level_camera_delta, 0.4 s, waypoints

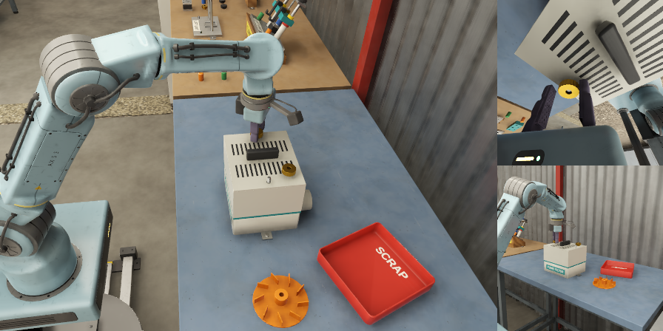R 32 550 695, 0 100 0, -32 0 -95, 39. Base. Camera 715, 2 68 73, 100 -3 0

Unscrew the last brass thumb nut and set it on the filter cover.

R495500502499533501500 B500500500
